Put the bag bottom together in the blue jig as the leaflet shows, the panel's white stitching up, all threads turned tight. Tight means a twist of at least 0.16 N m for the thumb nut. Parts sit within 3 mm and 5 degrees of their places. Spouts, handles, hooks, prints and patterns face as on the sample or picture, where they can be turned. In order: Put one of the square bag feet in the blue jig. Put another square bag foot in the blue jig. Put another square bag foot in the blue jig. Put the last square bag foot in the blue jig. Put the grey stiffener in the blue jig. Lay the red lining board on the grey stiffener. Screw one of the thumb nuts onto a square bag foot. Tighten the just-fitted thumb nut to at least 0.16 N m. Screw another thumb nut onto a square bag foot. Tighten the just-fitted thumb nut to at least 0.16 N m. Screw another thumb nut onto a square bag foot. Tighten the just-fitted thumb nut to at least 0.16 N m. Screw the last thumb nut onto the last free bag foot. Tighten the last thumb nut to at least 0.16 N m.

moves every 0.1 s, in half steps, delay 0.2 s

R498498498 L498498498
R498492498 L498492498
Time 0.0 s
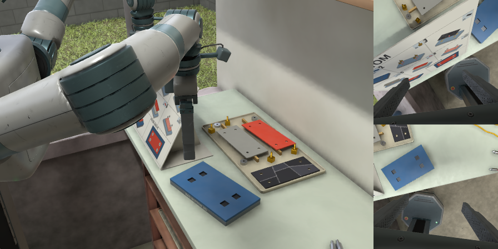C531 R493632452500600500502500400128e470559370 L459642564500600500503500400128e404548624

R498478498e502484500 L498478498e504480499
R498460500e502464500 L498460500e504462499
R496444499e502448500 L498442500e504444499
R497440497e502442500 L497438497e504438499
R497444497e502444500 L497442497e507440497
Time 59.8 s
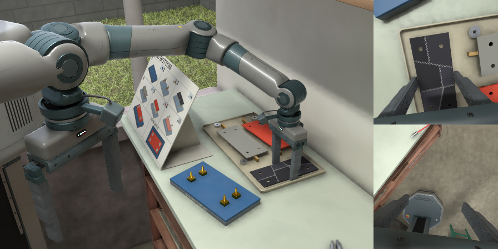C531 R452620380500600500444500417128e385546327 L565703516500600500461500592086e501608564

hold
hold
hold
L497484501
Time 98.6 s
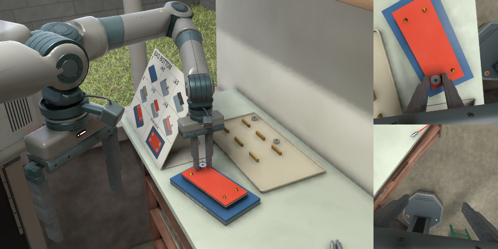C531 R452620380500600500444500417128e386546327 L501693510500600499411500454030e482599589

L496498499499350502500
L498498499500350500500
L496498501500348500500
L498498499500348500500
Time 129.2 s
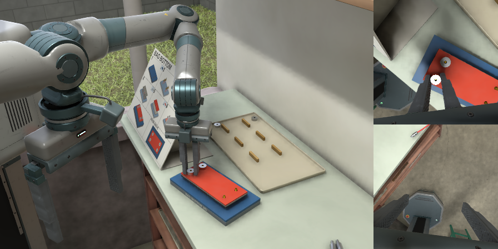C531 R452620380500600500444500417128e386546327 L492693503500600500597500475023e487601585

L496498499500646500500
L496498499500650500500e506494496
L496498501500652500500
L496498501500652500500
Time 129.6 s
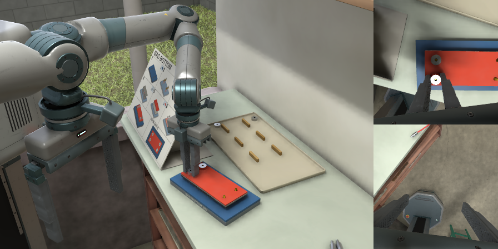C531 R452620380500600500444500417128e386546327 L492693503500600500568500426023e487601585

L496498501500652500500
L497498501500652500500
L497498501500654500500
L497498501500654500500e506492494
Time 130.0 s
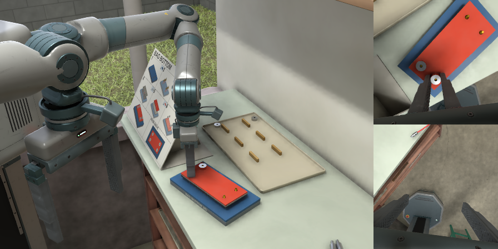C531 R452620380500600500444500417128e386546327 L492693503500600499492499400023e487600585

L497498501501652498500
L497498501501652498500
L497498501501652498500
L497498501501654498500
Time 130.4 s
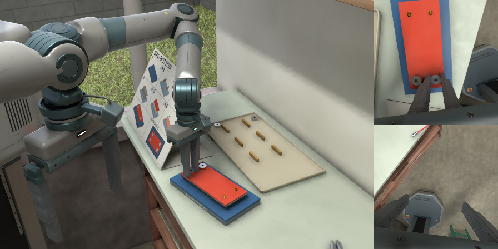C531 R452620380500600500444500417128e385546327 L492693503500600499420499439023e487599585

L497498501501652498500
L497498501501652498500
L498498499503652499500
L498498499503654499500e509496492
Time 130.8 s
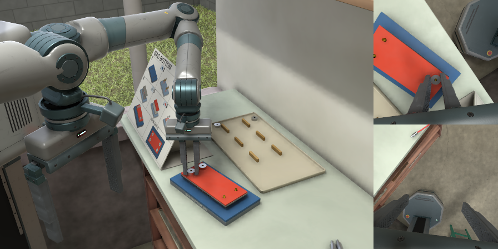C531 R452620380500600500444500417128e386546327 L492693503500600499402500518023e487599585

L498498499501654498500
L498498499500654500500
L498498499500652500500
L498498499500652500500
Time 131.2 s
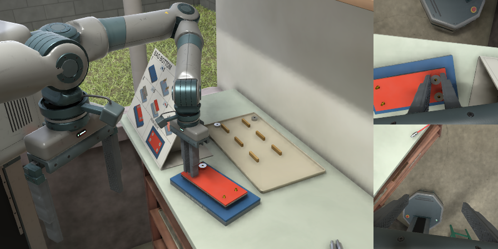C531 R452620380500600500444500417128e386546327 L492693503500600500447500585023e488599584

L498498499500652500500e506496496
L498498499500652500500
L496498499499652497500
L496498499498654499500
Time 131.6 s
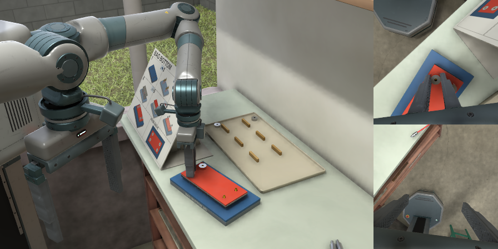C531 R452620380500600500444500417128e386546327 L492693503499600500527500596023e488599584

L496498501498646499500e503490497
L496498501500606500500
L496498501500562500500
hold
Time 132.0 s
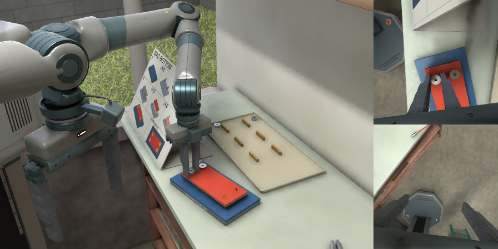C531 R452620380500600500444500417128e386546327 L492693503500600500589500545023e488598584

hold
hold
hold
L498498499500454500510
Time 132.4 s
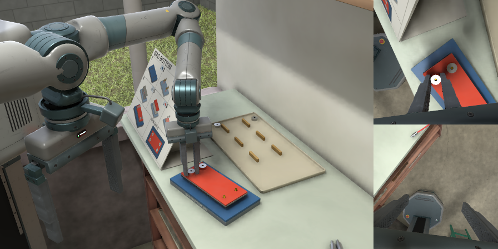C531 R452620380500600500444500417128e386546327 L492693503500600500598500519023e488597583

L496498499500408500507
L498496499500368500500
L498496499500354500500
L498496499500348500500
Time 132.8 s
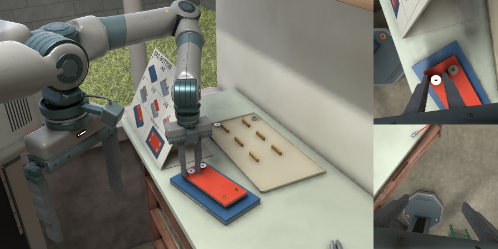C531 R452620380500600500444500417128e386546327 L492693503500600500593500536033e488597584

L498496499500348500500
L498496499500346500500
L498498499500348500500e503502497
L496498499500348500500
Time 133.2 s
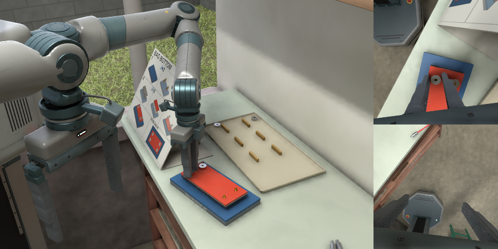C531 R452620380500600500444500417128e386546327 L492693503500600500538500593030e488598584

L496498499500348500500
L496498499500348500500
L498498499500346500500
L498498499500346500500e503500497
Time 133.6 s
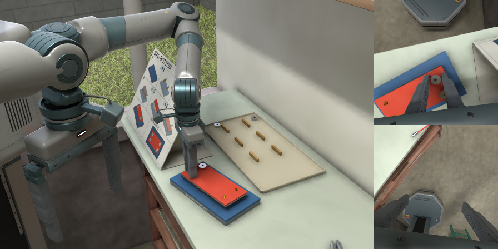C531 R452620380500600500444500417128e386546327 L492693503500600500457500590030e488599584

L498498499500346500500
L498498499500348500500
L498498499499348502500
L498498499499348502500
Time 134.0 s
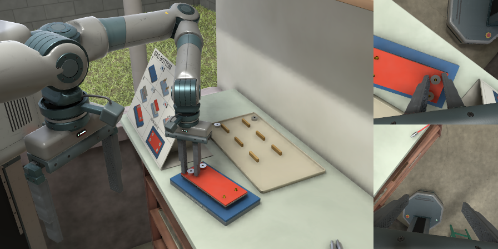C531 R452619380500600500444500417128e386546327 L492693503500600500404500529030e488599584

L497498501500348500500
L496498501500348500500
L496498501500348500500e503498497
L498498499500348500500
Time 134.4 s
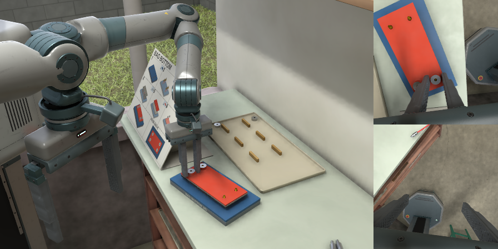C531 R452620380500600500444500417128e386546327 L492693503500600500414500448030e487600584

L498496499500348500500
L498496499500346500500
L496498499500346500500
L498498499500346500500
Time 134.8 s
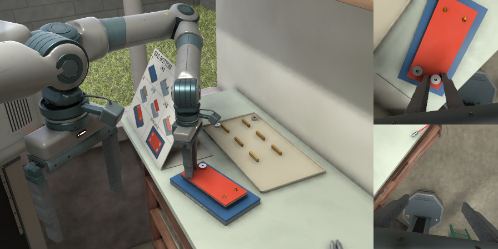C531 R452620380500600500444500417128e386546327 L492693503500600500480500402030e487600584

L498498499500348500500
L498498499500348500500
L498498499500356500500e503500499
L498500499500394500500
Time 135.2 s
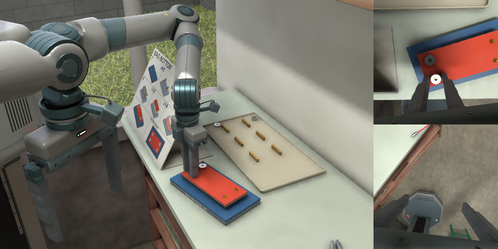C531 R452620380500600500444500417128e386546327 L492692503500600500560500420030e487601584

L498500499498446499470
L496498499498522499500
L496498499500584500500
L496498499500626500500
